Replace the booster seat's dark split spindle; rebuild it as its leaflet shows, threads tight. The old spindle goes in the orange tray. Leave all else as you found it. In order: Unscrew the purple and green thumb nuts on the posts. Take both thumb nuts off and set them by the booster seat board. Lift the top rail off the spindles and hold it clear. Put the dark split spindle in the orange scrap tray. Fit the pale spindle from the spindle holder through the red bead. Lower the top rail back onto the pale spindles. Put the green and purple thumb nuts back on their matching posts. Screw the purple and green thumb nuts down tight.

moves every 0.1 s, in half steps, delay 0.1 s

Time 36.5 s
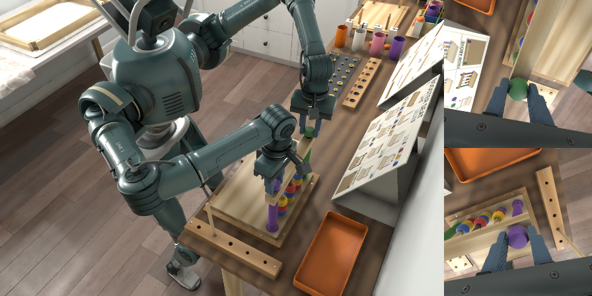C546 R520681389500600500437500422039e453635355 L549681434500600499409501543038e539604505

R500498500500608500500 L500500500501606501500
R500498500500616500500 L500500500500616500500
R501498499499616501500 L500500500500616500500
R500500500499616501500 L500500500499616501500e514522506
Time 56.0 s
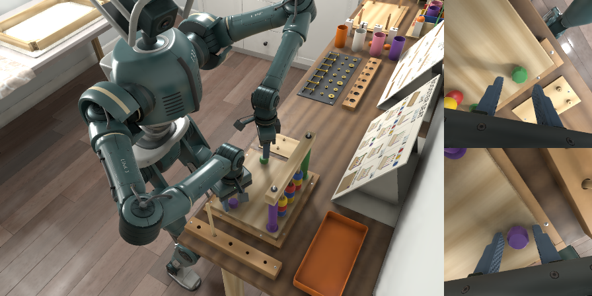C546 R493725409500600500418500442045e446654351 L520709450500600499490501599045e548619511

R514418506500484500500 L506400486501466501500
R529410513495474491493e522444509 L508400482501460501500e486472511
R545418515484466480500 L512404472500458500500e477458502
R558438514471464467500 L519414457500458500500
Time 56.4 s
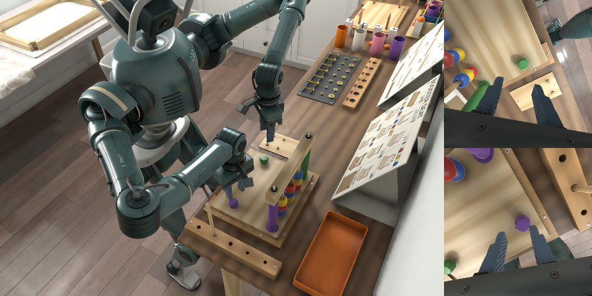C546 R497709410504600497427501432033e450644352 L521687446499600500465500594045e544610514

R559462513462470451500 L524428438501460499500
R559482510455476441500 L529452420501460499500
R558490508453480437500 L533478410500458500500
R554492510455482438500 L536496407500458500500
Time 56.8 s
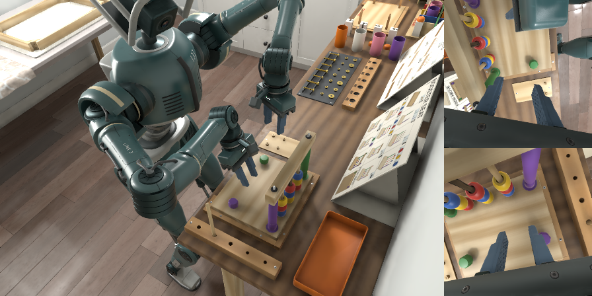C546 R509701413541587474443502418033e461639359 L526674433500600500439500579045e539605503

R549492511458484438500 L538506406499458499500
R536492512469486453500 L533508416499462499500
R518494508485492476500 L524508436499470499500
L517504459499480499500
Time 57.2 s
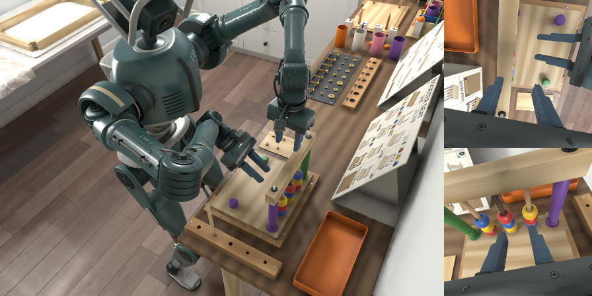C546 R518700415573557461453500412033e470640367 L533675415499600500419499559045e536608487

hold
hold
L501502501
hold
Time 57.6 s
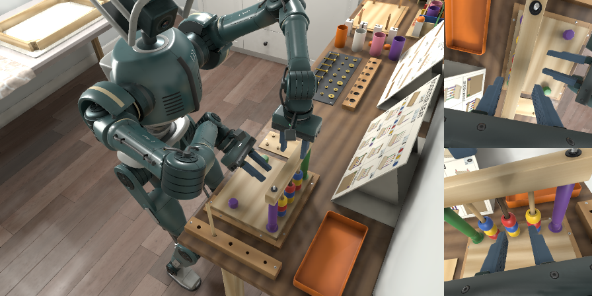C546 R518699415573556461453500412033e470641367 L535675411500600500415500553045e535609485

L500510500
L500526500
L500542500500500500495
L500550500
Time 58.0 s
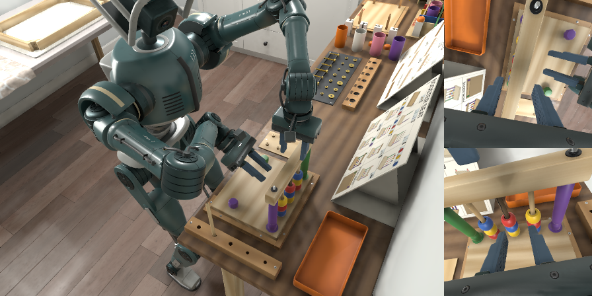C546 R518699415573556461453500412033e470641367 L535678411500600500416500554045e536611485

L500550500500500500497
L499546501
L500532500
L500516500
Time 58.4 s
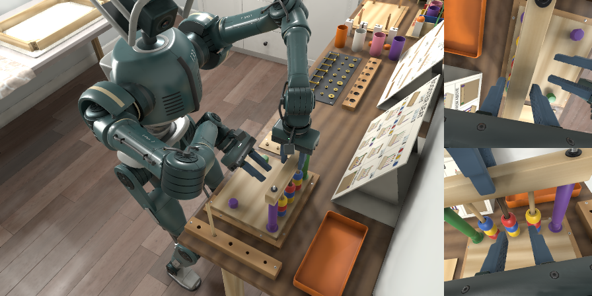C546 R518699415573556461453500412033e470641367 L535688411500600500416500553038e537615484

hold
hold
L500498500500500500477
hold
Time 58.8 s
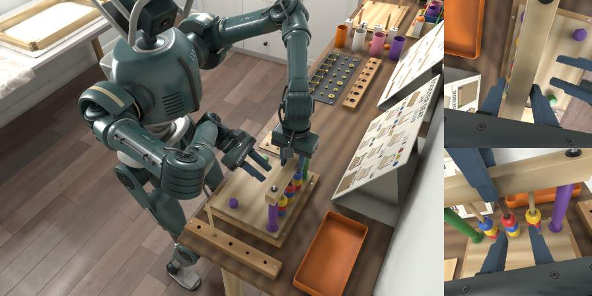C546 R518699415573556461453500412033e470641367 L535689411500600500416500553038e537615483

hold
hold
hold
hold
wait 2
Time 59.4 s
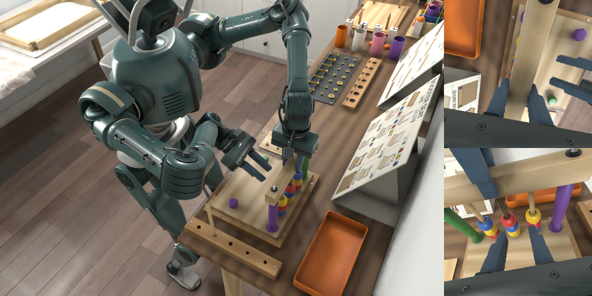C546 R518699415573556461453500412033e470641367 L535689411500600500415500553027e537615483

L500486500
L500470500
L500460500
L500458500
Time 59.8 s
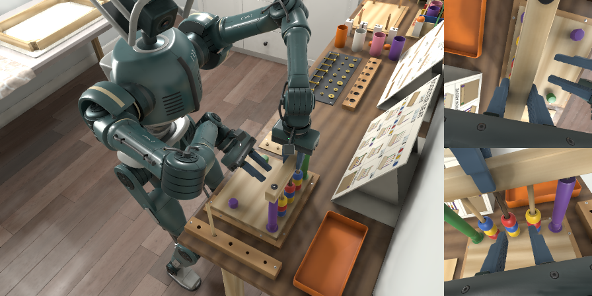C546 R518699415573556461453500412033e470641367 L535684411500600500416500554027e537613484

L500458500
L500458500
L500456506
L504454516
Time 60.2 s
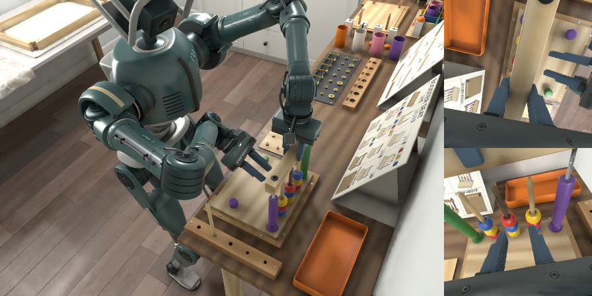C546 R518699415573556461453500412033e470641367 L535676412500600500416500554027e535609486

L512468544
L518484574
L522496592
L522498595
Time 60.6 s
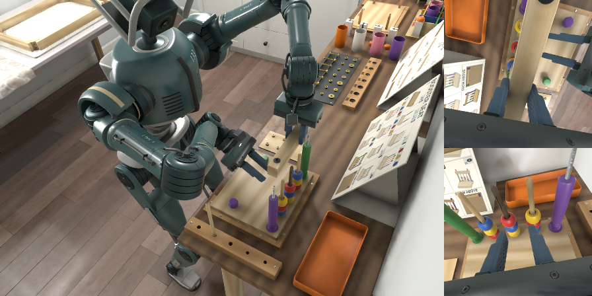C546 R518699415573556461453500412033e470641367 L538671425500600499416501554027e539605499

L522500595
L522500595e508494592
L523500597
R500498500 L520498597
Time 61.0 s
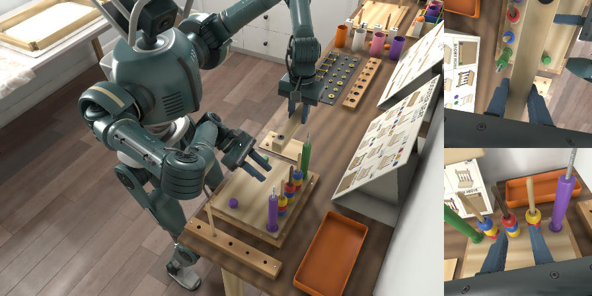C546 R518699415573556461453500412033e470641367 L542671445500600499416501554027e541605519

R510488502 L520498597
R523476501 L522498595
R537464501 L523500597
R544456502 L522500592
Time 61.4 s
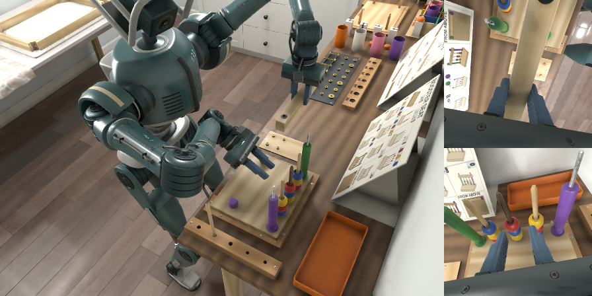C546 R522695415573556461453500412033e470638367 L547671465500600499416501554027e540609540

R540458501 L518500580
R530468502 L514500561
R516482499 L508498534
hold
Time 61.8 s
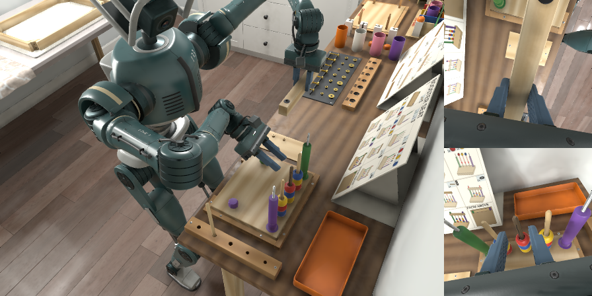C546 R528688416573556461453500412033e470633368 L550671478500600499416501554027e538614552

hold
R500500500
R501502499500500500497
R509508495
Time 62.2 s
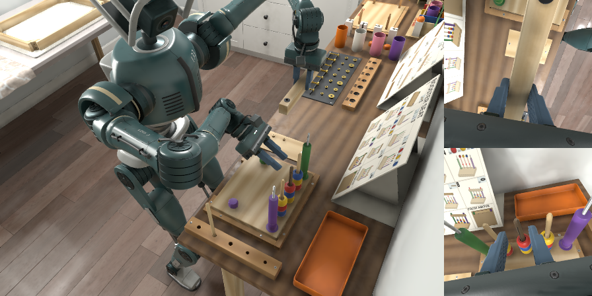C546 R529688416573556461453500412030e470633368 L550671478500600500416500554027e538614552

R517516489500502500496
R524520485
R526520486501500499496
R523518486
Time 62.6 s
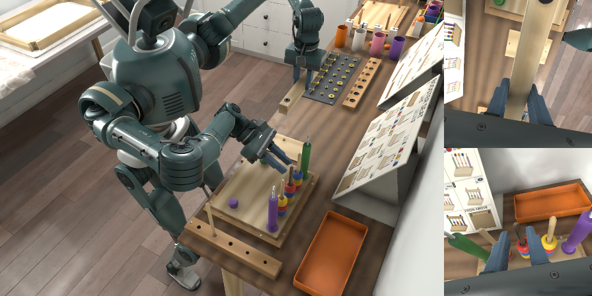C546 R533692413573556461452500412022e470635368 L550671478500600500416500554027e538614552

R517516489
R510508493
hold
hold
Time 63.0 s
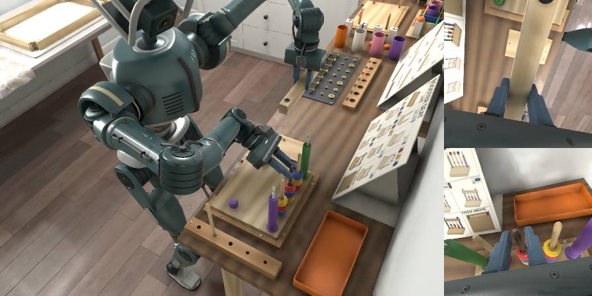C546 R536694411573556461453501412022e470637367 L550671478500600500416500554027e538614552

R500500500500500500478
hold
hold
hold
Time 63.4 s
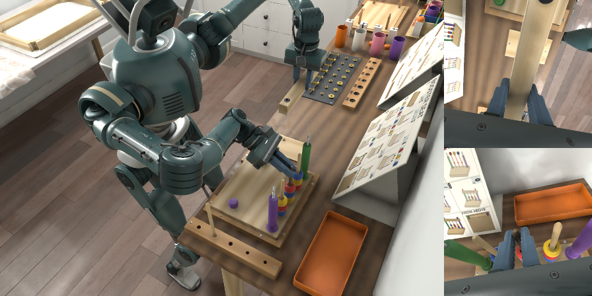C546 R536694411573556461452501412009e470637367 L550671478500600500416500554027e538614552

hold
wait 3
R500488500
R500474500
R500466500
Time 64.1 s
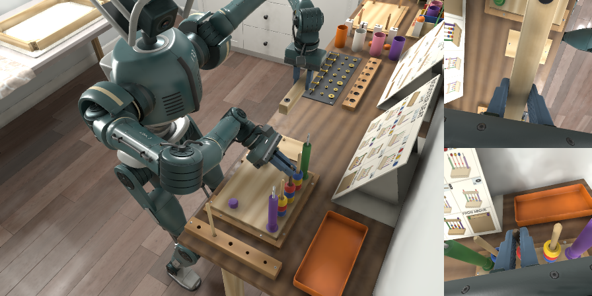C546 R536691411573556461453501412008e469635367 L550671478500600500416500554027e538614552

R500464500
R500462500
R501456501
R501450501
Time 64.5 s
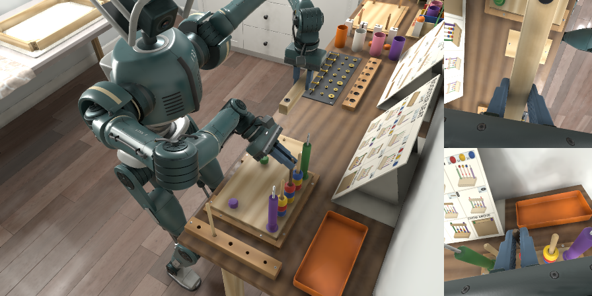C546 R536683412573556461453501412008e467631367 L550671478500600500416500554027e538614552

R501444499
R501444499
R500444500
R500442500
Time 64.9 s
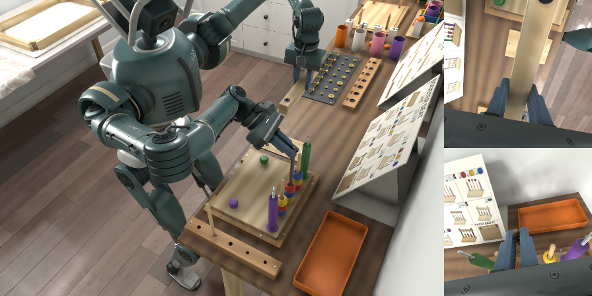C546 R536672412573556461453501412008e465624366 L550671478500600500416500554027e538614552

R504442496
R518442475
R531444454503502500500
R535458439511508500500
